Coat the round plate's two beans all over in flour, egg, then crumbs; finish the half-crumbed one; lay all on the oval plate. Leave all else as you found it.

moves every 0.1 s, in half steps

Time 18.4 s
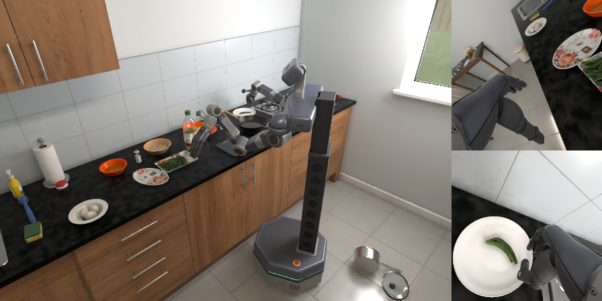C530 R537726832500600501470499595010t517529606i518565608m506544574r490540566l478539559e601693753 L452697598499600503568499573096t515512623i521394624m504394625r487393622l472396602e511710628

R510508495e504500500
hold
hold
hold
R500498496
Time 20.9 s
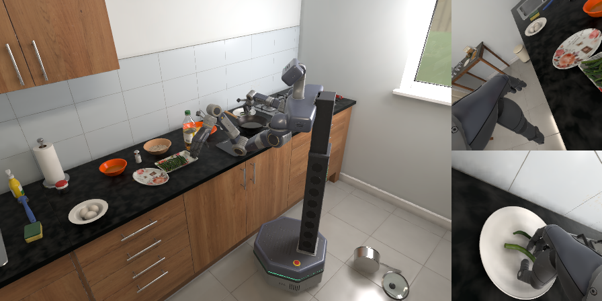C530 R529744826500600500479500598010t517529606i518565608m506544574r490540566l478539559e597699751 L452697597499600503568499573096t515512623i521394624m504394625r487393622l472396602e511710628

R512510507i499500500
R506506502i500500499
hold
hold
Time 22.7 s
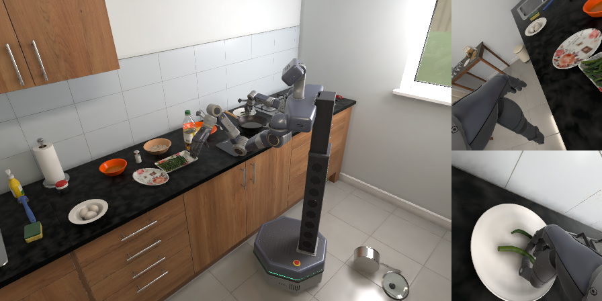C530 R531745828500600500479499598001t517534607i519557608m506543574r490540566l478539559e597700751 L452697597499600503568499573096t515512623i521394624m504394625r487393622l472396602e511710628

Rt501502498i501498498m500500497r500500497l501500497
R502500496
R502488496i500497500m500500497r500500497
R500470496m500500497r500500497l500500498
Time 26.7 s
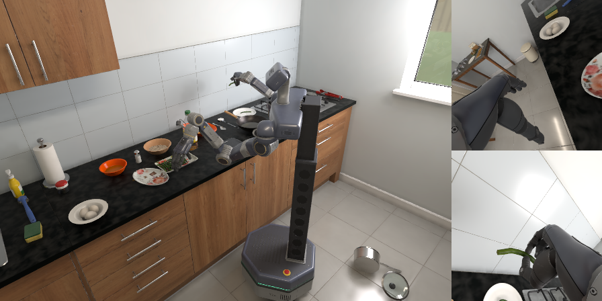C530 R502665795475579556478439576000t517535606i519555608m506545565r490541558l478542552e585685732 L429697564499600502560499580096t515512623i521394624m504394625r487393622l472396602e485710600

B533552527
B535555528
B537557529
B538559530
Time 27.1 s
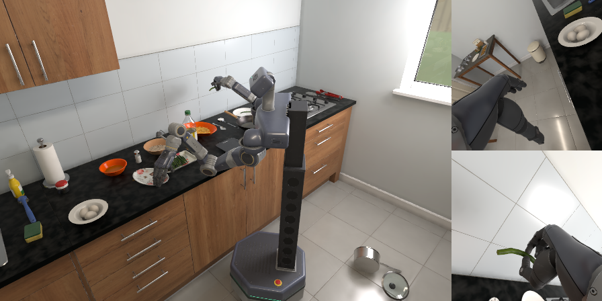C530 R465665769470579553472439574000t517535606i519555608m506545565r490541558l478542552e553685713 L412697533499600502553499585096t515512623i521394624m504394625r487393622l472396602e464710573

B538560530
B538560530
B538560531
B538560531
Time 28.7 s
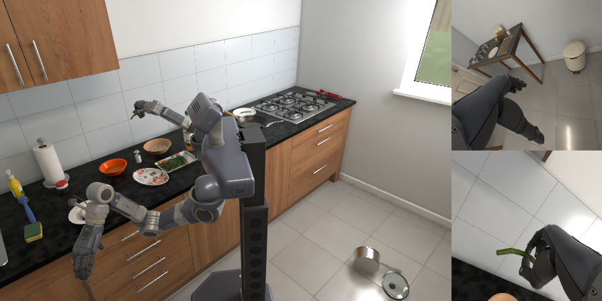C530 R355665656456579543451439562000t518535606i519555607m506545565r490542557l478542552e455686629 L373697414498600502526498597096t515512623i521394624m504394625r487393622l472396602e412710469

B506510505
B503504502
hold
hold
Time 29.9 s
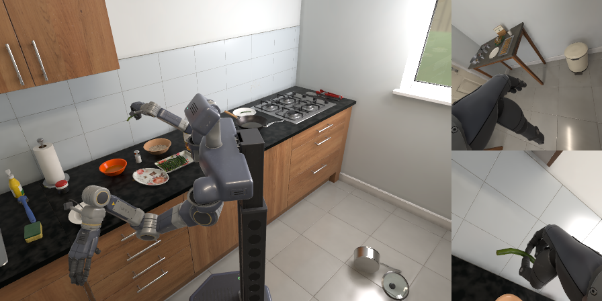C530 R352665653455579542451439562000t518535606i519555607m506545565r490542557l478542552e452686626 L373697411498600502525499597096t515512623i521394624m504394625r487393622l472396602e410710465

R511522517483500479500
R516528525478498475500
R518536529476498473500
R522550535476500473500
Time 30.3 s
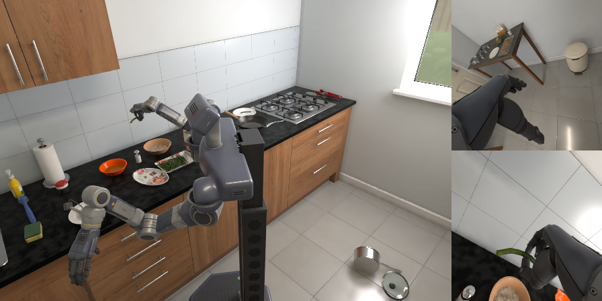C530 R355672658470591528441459570000t518535606i519555607m506545565r490542557l478542552e451681626 L373697411498600502525499597096t515512623i521394624m504394625r487393622l472396602e410710465

R524564539480498473500e500498500
R529576542485498479500e512514499
R531586544491498487500e518534497
R531592544496498492500e526546494
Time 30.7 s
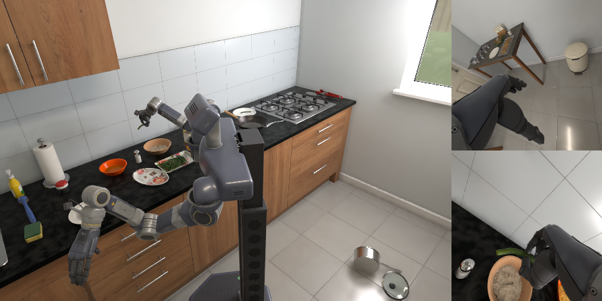C530 R361689667485597517435478573000t518535606i519555607m506545565r490542557l478542552e453685626 L372697411498600502525499597096t515512623i521394624m504394625r487393622l472396602e410710465

R530594540496498494500e526548492
R528594538494500494500e517544491
R524594537491498490500e508532492
R524592537485498487500
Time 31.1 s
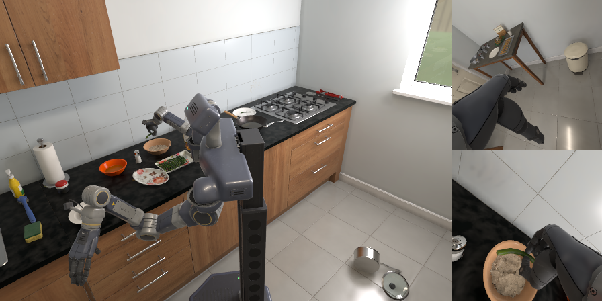C530 R367711676491599511433485573000t518535606i519555607m506545565r490542557l478542552e457694624 L373697411498600502525499597096t515512623i521394624m504394625r487393622l472396602e410710465

R522586533483498487500
R516566525487498489500
R511544515491500490500
R506520506
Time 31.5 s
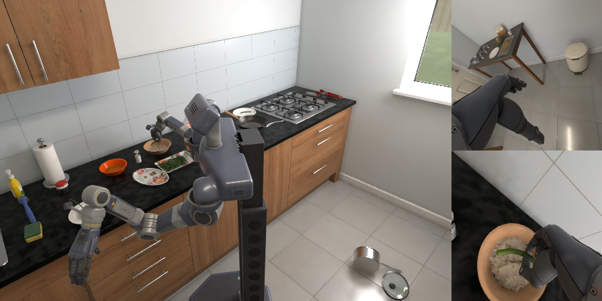C530 R370726681500600501431499573000t518535606i519555607m506545565r490542557l478542552e454696623 L372697411498600502525499597096t515512623i521394624m504394625r487393622l472396602e410710465

R506504500498500500500
hold
hold
hold
hold
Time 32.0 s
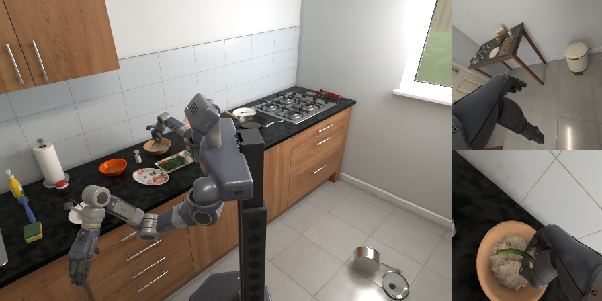C530 R371727682500600500431500573000t518535606i519555607m506545565r490542557l478542552e454696623 L373697411498600502525499597096t515512623i521394624m504394625r487393622l472396602e410710465

R500496500
hold
R500496498
hold
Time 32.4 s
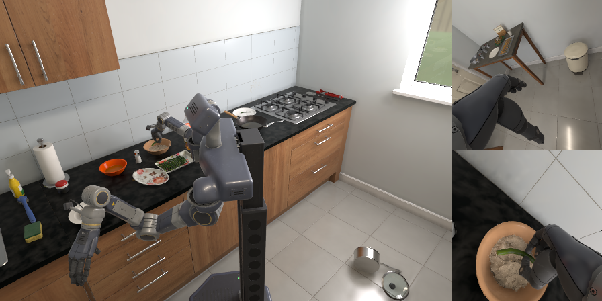C530 R370727682500600500431500573000t518535606i519555607m506545565r490542557l478542552e453696623 L373697411498600502525499597096t515512623i521394624m504394625r487393622l472396602e410710465

hold
hold
R506514502
R510532505
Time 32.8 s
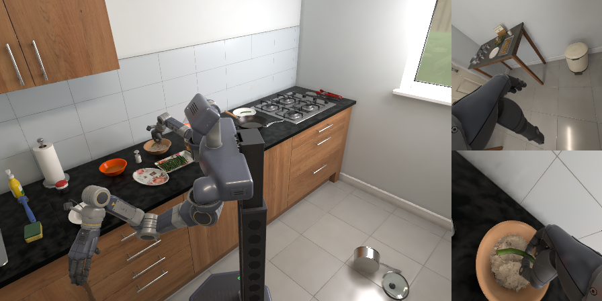C530 R371730682500600500431500573000t518535606i519555607m506545565r490542557l478542552e454696623 L373697411498600502525499597096t515512623i521394624m504394625r487393622l472396602e410710465

R513546509e506516496
R513550511
R510546507
R506536504
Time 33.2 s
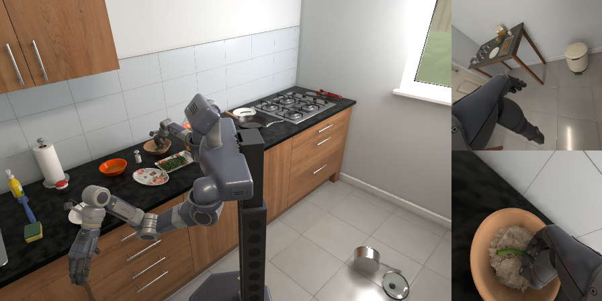C530 R373740685500600499431500573000t518535606i519555607m506545565r490542557l478542552e455701622 L373697411498600502525499597096t515512623i521394624m504394625r487393622l472396602e410710465

R504528500
R502522498t500505498i500497499
R496512504
R489502513
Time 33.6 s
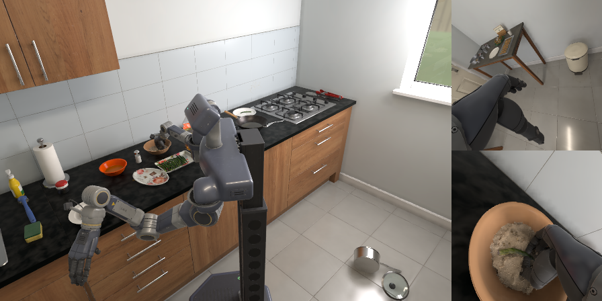C530 R372744686500600500431500573000t517535606i519555607m506545565r490542557l478542552e454703621 L373697411498600502525499597096t515512623i521394624m504394625r487393622l472396602e410710465

R485498515
R489498513
R500498500
R515498485
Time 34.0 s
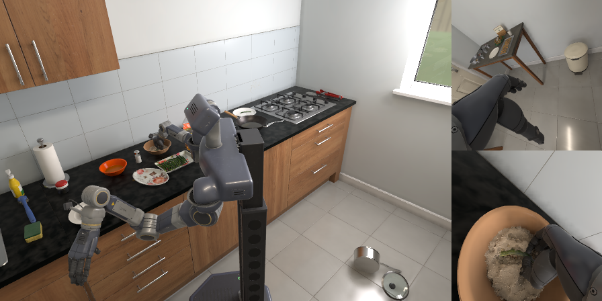C530 R370744687500600500431500573000t517535606i519555608m506545565r490542557l478542552e450701621 L372697411498600502525499597096t515512623i521394624m504394625r487393622l472396602e410710465

R523498479
R521498481
R508498492
R496498502
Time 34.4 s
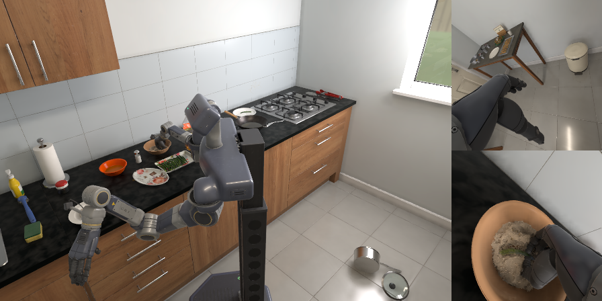C530 R373744685500600500431500573000t517535606i519555608m506545565r490542557l478542552e455703621 L373697411498600502525499597096t515512623i521394624m504394625r487393622l472396602e410710465

R490496509
R490498509
R494498504
hold
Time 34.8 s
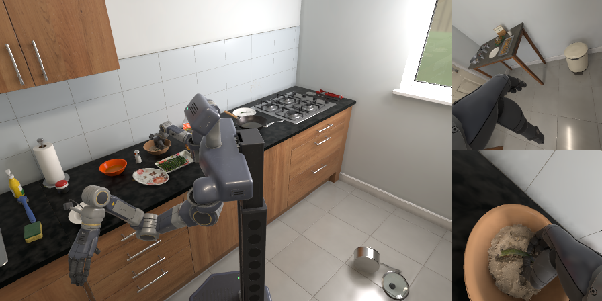C530 R371744686500600500431500573000t517535606i519555608m506545565r490542557l478542552e452702621 L372697411498600502525499597096t515512623i521394624m504394625r487393622l472396602e410710465

hold
hold
hold
hold
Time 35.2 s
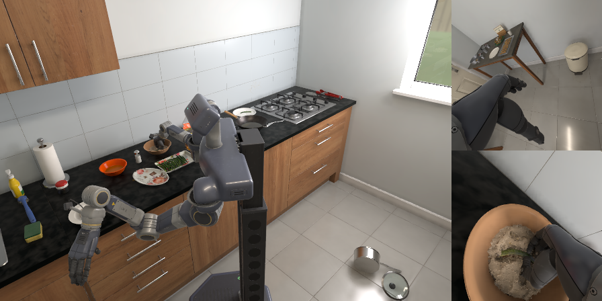C530 R371744686500600500431500573000t517535606i519555608m506545565r490542557l478542552e452702621 L373697411498600502525499597096t515512623i521394624m504394625r487393622l472396602e410710465

Rt501504498r500500501
Rt501501499i500500499m500500502r500500502l501499502
Rt500497500i499506500m500500504r500498506l500499503
Rt501494501i499509500m500499508r500499504l501498506
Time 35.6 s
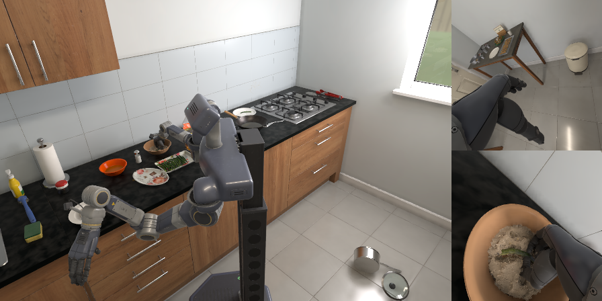C530 R371744686500600500431500573002t517534606i518558607m506544567r490541561l478541555e452702621 L373697411498600502525499597096t515512623i521394624m504394625r487393622l472396602e410710465

Rt501494502i499508500m500499507l500499503
Rt500496500r500500502
Rm500500502r500500502l500500502
Rm500500502l501499502
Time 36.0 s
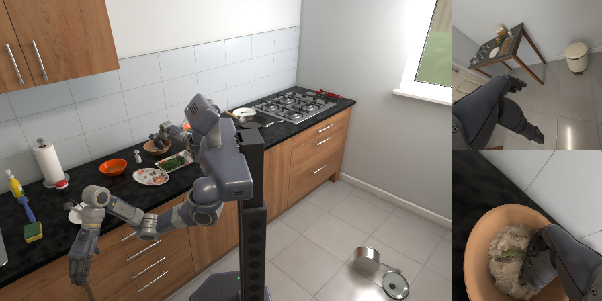C530 R371744686500600500431500573010t517529606i518565608m506543573r490541564l478540558e452702621 L373697411498600502525499597096t515512623i521394624m504394625r487393622l472396602e410710465

R500496496m500500501r500500502l500500502
R491494487500496500500r500500502l500500501
R483494477500490500500
R485498477500484500500e496496500
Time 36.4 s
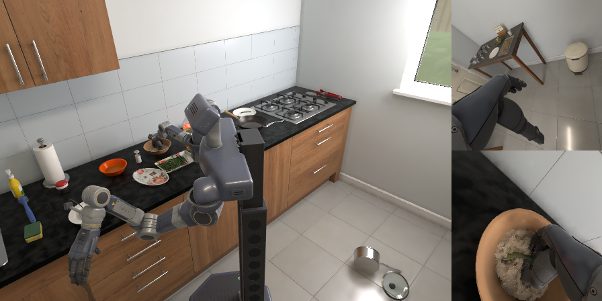C530 R368744683500600500428500569010t517529606i518565608m506543574r490541566l478539560e451702621 L373697411498600502525499597096t515512623i521394624m504394625r487393622l472396602e410710465

R489500483500482500500
hold
R500498496500496500500
hold
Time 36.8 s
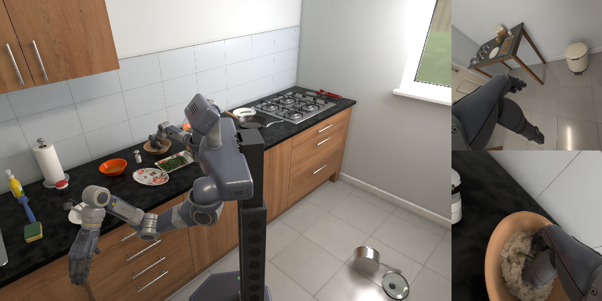C530 R367744682500600500423500564010t517529606i518565608m506543574r490541566l478539560e451701621 L373697411498600502525499597096t515512623i521394624m504394625r487393622l472396602e410710465

hold
hold
hold
hold
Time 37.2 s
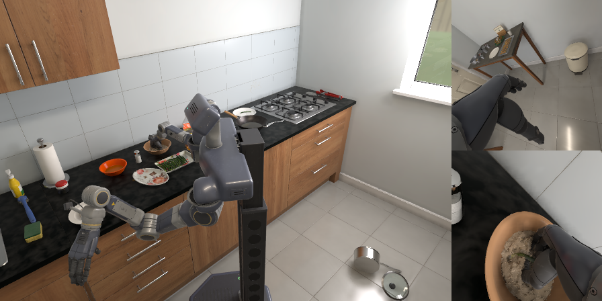C530 R367744682500600500423500564010t517529606i518565608m506543574r490541566l478539560e451701621 L373697411498600502525499597096t515512623i521394624m504394625r487393622l472396602e410710465

hold
Rt500505500i500495500
hold
hold
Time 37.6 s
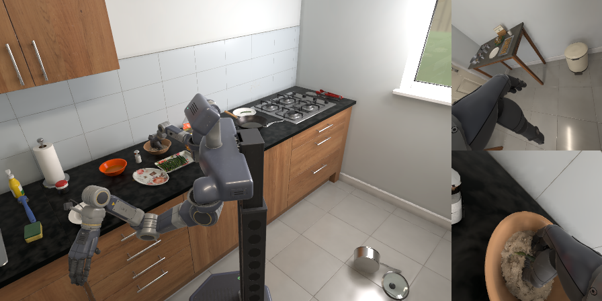C530 R367744682500600500423500564004t517533606i518561608m506543574r490541566l478539560e451701621 L373697411498600502525499597096t515512623i521394624m504394625r487393622l472396602e410710465

Ri501495500
Ri500495500
Rt500501500
Rt500503500i500495500
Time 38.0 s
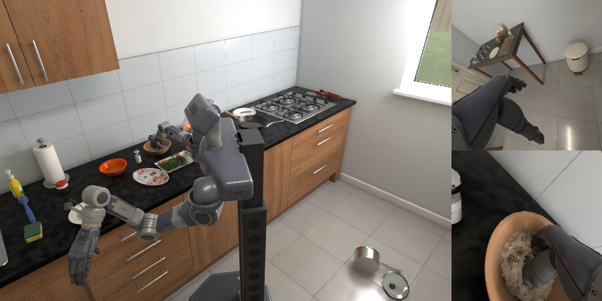C530 R367744682500600500423500564001t517534606i518557608m506543574r490541566l478539560e451701621 L373697411498600502525499597096t515512623i521394624m504394625r487393622l472396602e410710465

Ri501495500
Rt501500499i501498499
Rt501504498i501496497m500500498r500500498l501500498
R500498500502504500500i501495497m500500497r500500497
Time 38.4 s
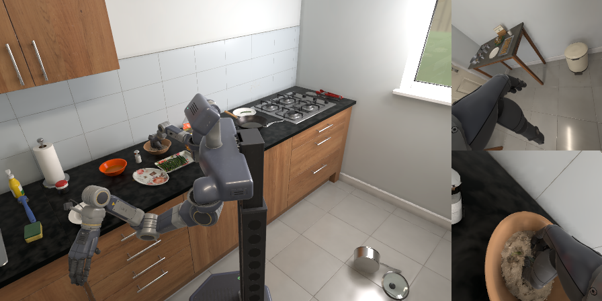C530 R367744682500600500423500564000t517534606i519555608m506543573r490541565l479539559e451701621 L373697411498600502525499597096t515512623i521394624m504394625r487393622l472396602e410710465

R492498502502510500500t500505498m500500497l501500497
R484498503500514502500m500500497r500500497
R482498503500516502500m500500497r500500497l500500498
R490498501500512500500m500500497l500500498
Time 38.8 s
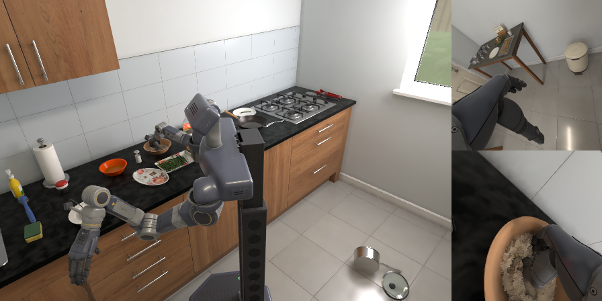C530 R363744683500600500430500572000t517535606i519555608m506543569r490541561l479539556e447700621 L373697411498600502525499597096t515512623i521394624m504394625r487393622l472396602e410710465

R506500498500506500500m500500497r500500497l500500498
R519500491
R531498486m500500497r500501498l501501498
R533496486
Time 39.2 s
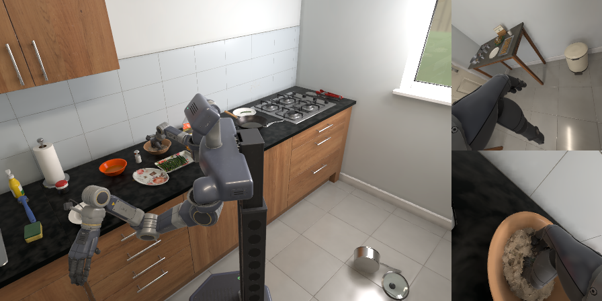C530 R368744681499600500431499573000t517535606i519555608m506543566r490541559l479540554e451702620 L373697411498600502525499597096t515512623i521394624m504394625r487393622l472396602e410710465

R525498488
R513498491m500501499r500501499l500501499
R500500494
R492500496
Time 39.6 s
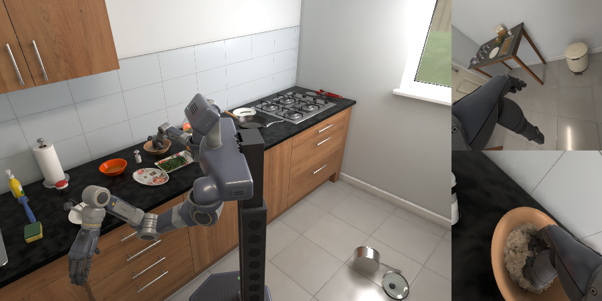C530 R369744680500600500431500573000t517535606i519555608m506544565r490542558l479541553e454704620 L373697411498600502525499597096t515512623i521394624m504394625r487393622l472396602e410710465

R490498499
R492490498
R496476498
R500454498e495474512
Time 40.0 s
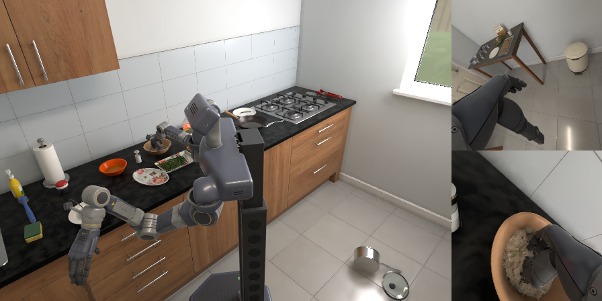C530 R367741680500600500431500573000t517535606i519555608m506544565r490542558l479541552e452703620 L372697411498600502525499597096t515512623i521394624m504394625r487393622l472396602e410710465

R502430498e499464514
R500416492504500502500e501468512
R489410479508500508500e505476510
R478408467515500513500e510482507
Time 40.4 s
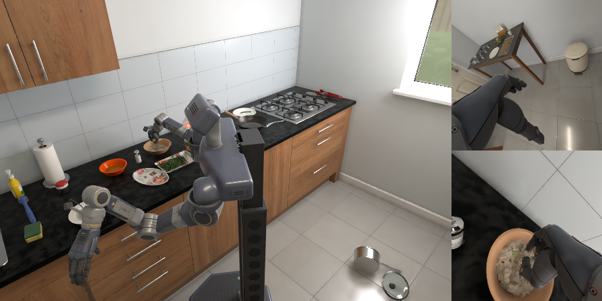C530 R365723678496600505431494573000t517535606i519555608m506544565r490542558l479541552e453696623 L373697411498600502525499597096t515512623i521394624m504394625r487393622l472396602e410710465

R471408458521498519500
R465412448523498521500
R460418442523498523500
R452430435522498525500
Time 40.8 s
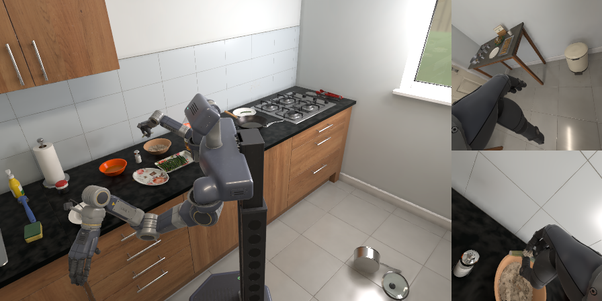C530 R356704667480595522434470568000t517535606i519555608m506544565r490542558l479541552e455696624 L373697411498600502525499597096t515512623i521394624m504394625r487393622l472396602e410710465

R446444429518496525500
R441458425513496521500e472508494
R437474422507496518500e459502492
R433490420499496510500e445498489
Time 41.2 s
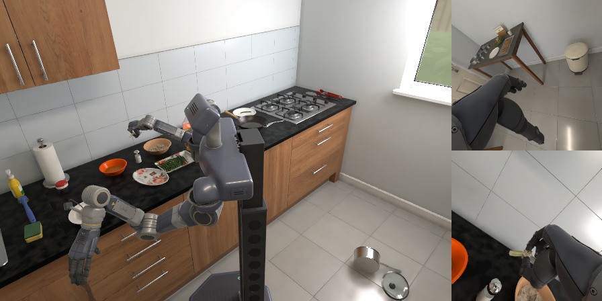C530 R342697651465589528437455564000t517535606i519555608m506544565r490542558l479541552e449698622 L373697411498600502525499597096t515512623i521394624m504394625r487393622l472396602e410710465

R431508422492496498500e433490488
R433524426487496489500
R436538430481496483500
R440552435481498477500
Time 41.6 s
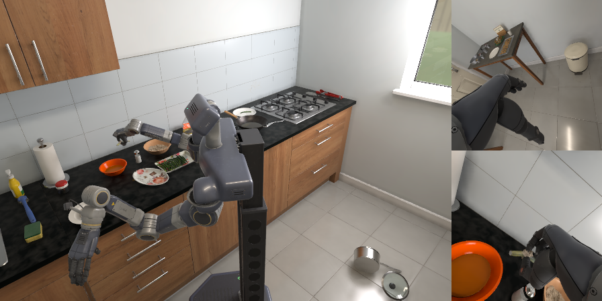C530 R327704635473595517432469566000t517535606i519555608m506544565r490542558l479541552e433695618 L372697411498600502525499597096t515512623i521394624m504394625r487393622l472396602e410710465

R449566443480498473500
R455574451482498473500e432488464
R459578456484498475500e438488462
R466570462487498477500
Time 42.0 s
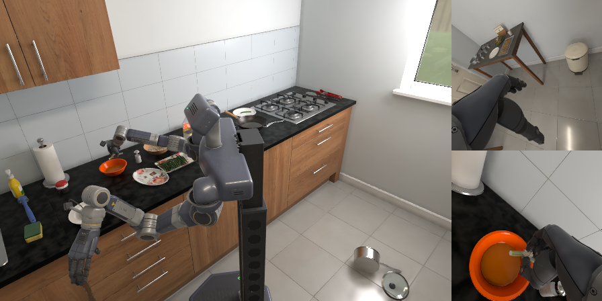C530 R317721624493600504427493568000t517535606i519555608m506544565r490542558l479541552e418692611 L372697411498600502525499597096t515512623i521394624m504394625r487393622l472396602e410710465

R474550471491498483500
R487530483495500490500
R498510492
R502500496
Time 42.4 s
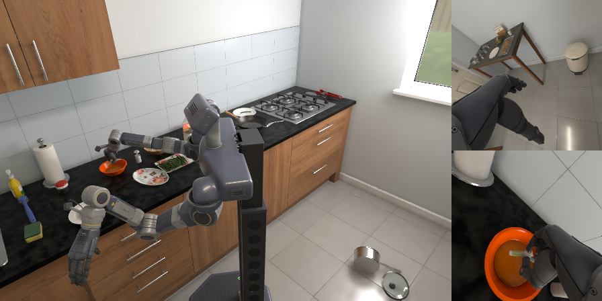C530 R314727621500600500427500568000t517535606i519555608m506544565r490542558l479541552e412692605 L372697411498600502525499597096t515512623i521394624m504394625r487393622l472396602e411710465

hold
hold
hold
hold
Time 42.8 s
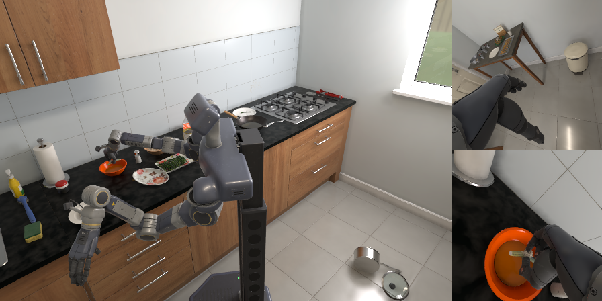C530 R314727620500600500427500568000t517535606i519555608m506544565r490542558l479541552e412692605 L373697411498600502525499597096t515512623i521394624m504394625r487393622l472396602e410710465

hold
hold
hold
hold
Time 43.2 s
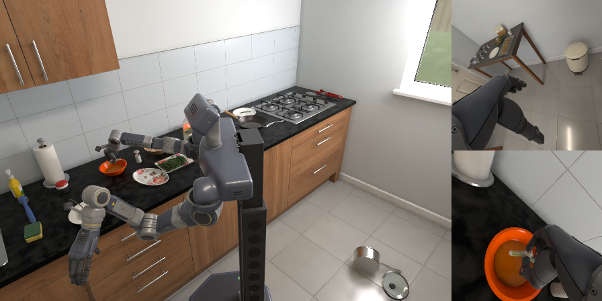C530 R314727621500600500427500568000t517535606i519555608m506544565r490542558l479541552e412692605 L373697411498600502525499597096t515512623i521394624m504394625r487393622l472396602e410710465

hold
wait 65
R498514498
R490532497
R486546495
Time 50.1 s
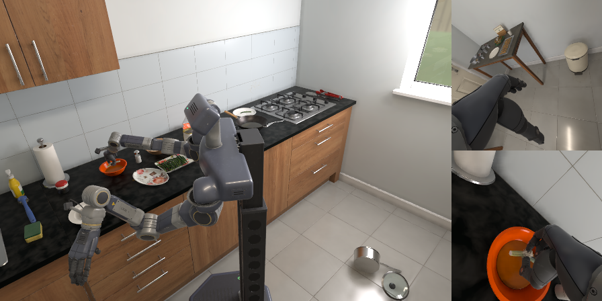C530 R312732620500600500427500568000t517535606i519555608m506544565r490542558l479541552e411693604 L373697411498600502525499597096t515512623i521394624m504394625r487393622l472396602e410710465

R486550495
R490544497
R496534496
R500528498
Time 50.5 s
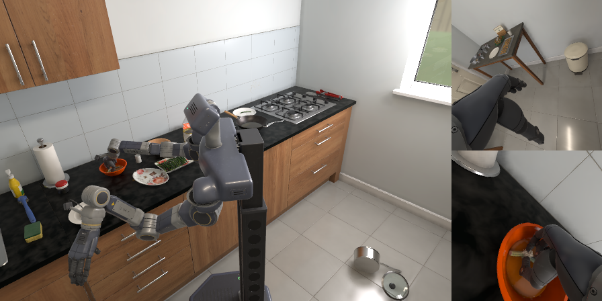C530 R310742620500600500427500568000t517535606i519555608m506544565r490542558l479541552e409696601 L372697411498600502525499597096t515512623i521394624m504394625r487393622l472396602e410710465

R502522498
R508512504
R512502507
R513498509
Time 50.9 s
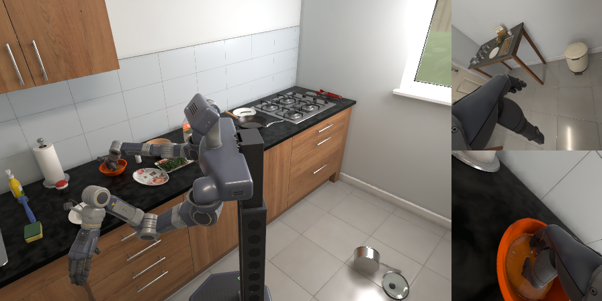C530 R311744621500600500427500568000t517535606i519555608m506544565r490542558l479541552e410698601 L373697411498600502525499597096t515512623i521394624m504394625r487393622l472396602e410710465

R513498509
R506498502
R500498496
R496496492
